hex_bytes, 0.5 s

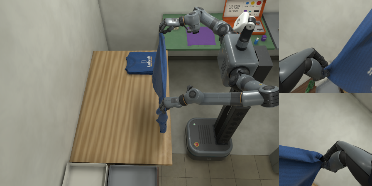R 101 1052 1247, -60 80 1, -80 -60 2, 0, tips 15 39 124, 24 53 125, 6 50 126, -13 48 121. L 95 1201 738, -31 95 1, 95 31 -2, 2, tips 15 -35 124, 24 -54 125, 6 -55 126, -13 -47 121. Base. Camera 1758, -4 81 58, 100 5 0

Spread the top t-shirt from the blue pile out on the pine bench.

8015E29D5A65803808FE78008008008008008008008008008008008007818B185E7527FD7F9FFF800800800800800800800800800800800800800800800
